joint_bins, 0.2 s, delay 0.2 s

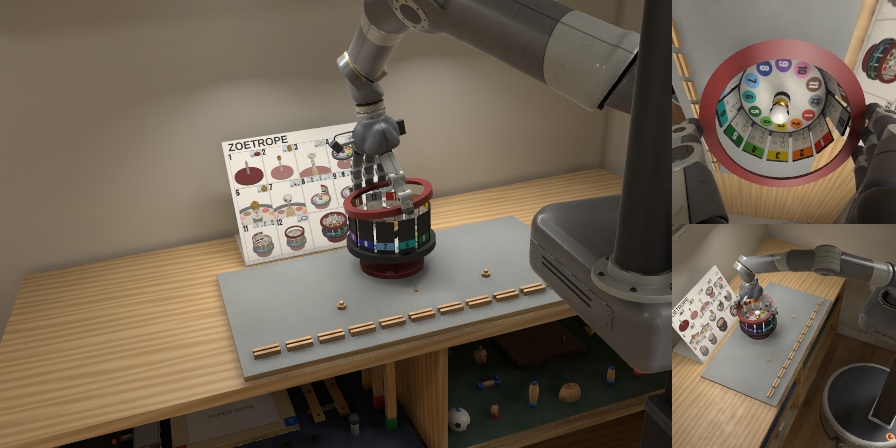R joints -50 60 -45 75 14 76 -26, 658 243 935, -4 -13 -99, 99 15 -6, 152, tips 0 -108 166, 30 102 171, 0 106 169, -30 103 170. Torso joints 813. Base. Camera -548 529 1414, 91 -13 -40, -17 -98 -7

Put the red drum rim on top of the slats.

127 127 128 131 128 126 128 255 128 128 128 128 128 128 128 128 128 128 128 128 128 128 128 128
